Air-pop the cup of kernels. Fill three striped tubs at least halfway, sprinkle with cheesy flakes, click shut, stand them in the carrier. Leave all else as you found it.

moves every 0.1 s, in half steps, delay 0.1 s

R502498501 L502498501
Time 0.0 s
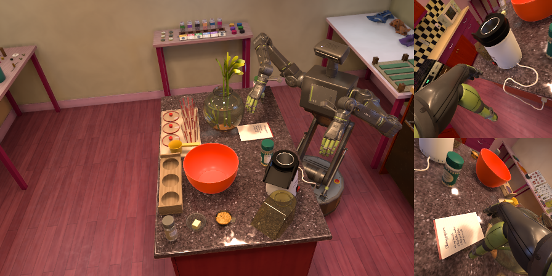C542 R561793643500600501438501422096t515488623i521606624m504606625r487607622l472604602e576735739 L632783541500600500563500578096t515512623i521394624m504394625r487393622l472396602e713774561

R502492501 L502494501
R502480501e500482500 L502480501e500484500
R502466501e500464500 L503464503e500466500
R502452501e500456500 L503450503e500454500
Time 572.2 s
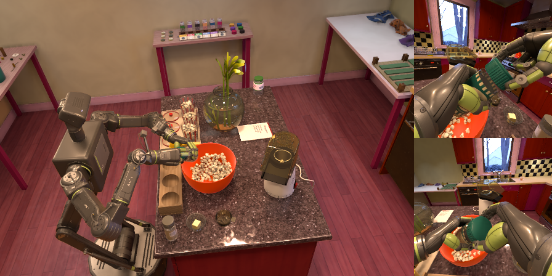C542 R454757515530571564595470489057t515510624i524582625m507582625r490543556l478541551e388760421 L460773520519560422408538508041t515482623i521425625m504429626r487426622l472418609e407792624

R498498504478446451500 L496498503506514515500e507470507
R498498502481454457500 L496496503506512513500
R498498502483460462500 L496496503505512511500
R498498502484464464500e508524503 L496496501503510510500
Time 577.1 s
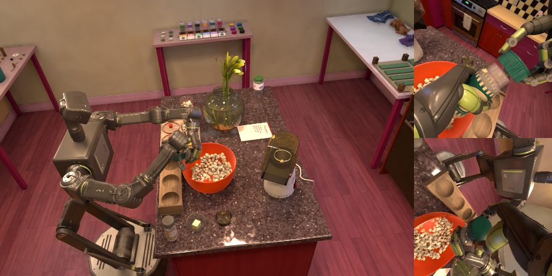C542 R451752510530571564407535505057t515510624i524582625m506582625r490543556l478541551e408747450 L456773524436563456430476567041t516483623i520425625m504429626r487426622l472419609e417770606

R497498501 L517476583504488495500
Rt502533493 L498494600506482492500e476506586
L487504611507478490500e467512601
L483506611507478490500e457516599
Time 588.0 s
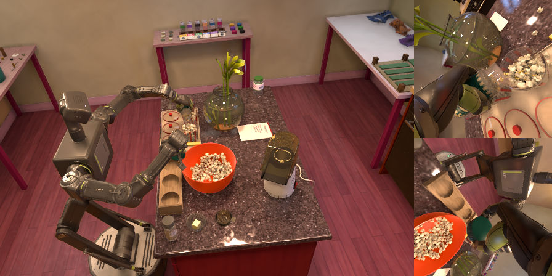C542 R451751511530571564406535505057t515510624i524582625m506582625r490543556l478541551e408747450 L450797649493595531402498483041t516483623i520425625m504429626r487426622l472419609e366773667

L500486491518500504500
L497496497504500500500
L496504505488500497500
L496510509476500496500
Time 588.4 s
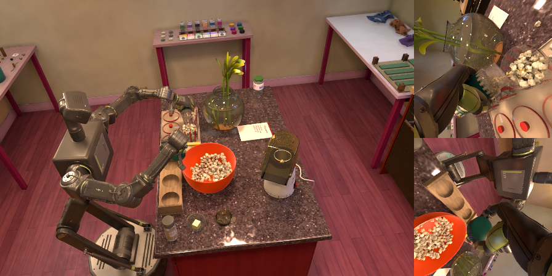C542 R451751510530571564406535505057t515510624i524582625m506582625r490543556l478541551e408747450 L450795648490590543402498482041t516483623i520425625m504429626r487426622l472419609e371773665

L495510511470500493500
L494508508468500492500
L495504506468500492500
L496500505471500491500
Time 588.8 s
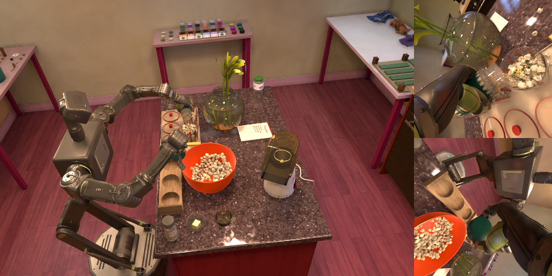C542 R451751511530571564407535505057t515510624i524582625m506582625r490543556l478541551e408747450 L450798649494597524402498483041t516483623i520425625m504429626r487426622l472419609e363772668

L497496501483500494500
hold
hold
hold
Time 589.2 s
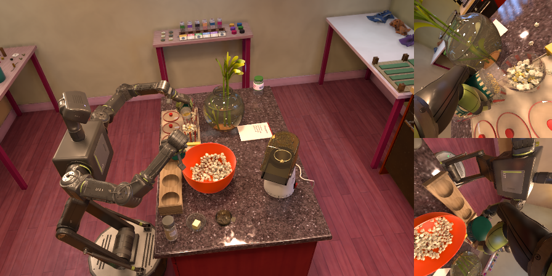C542 R451751511530571564407535505057t515510624i524582625m506582625r490543556l478541551e408747450 L450799649498599510401499483041t516483623i520425625m504429626r487426622l472419609e358771670

hold
hold
hold
L498496499492500499500
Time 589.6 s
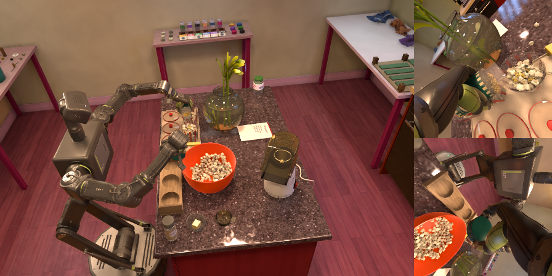C542 R451751511530571564406535505057t515510624i524582625m506582625r490543556l478541551e408747450 L450799649498599510401499483041t516483623i520425625m504429626r487426622l472419609e358771670

L497496501485500495500
Rt503532494 L497496507478498495500
L494496517477498494500
L490496546482496496500
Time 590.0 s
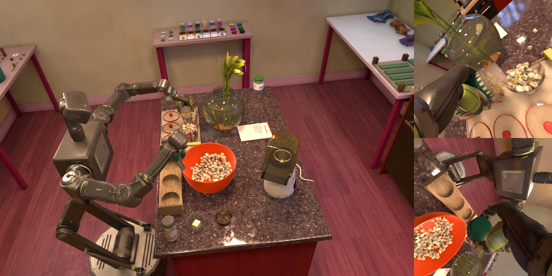C542 R451751511530571564406535505057t515510624i524582625m506582625r490543556l478541551e408747450 L450799650500600500402500482041t516483623i520425625m504429626r487426622l472419609e355769670

L487498571490494498500
L488496589496492498500
L485496594501490498500
L485496590503490499500
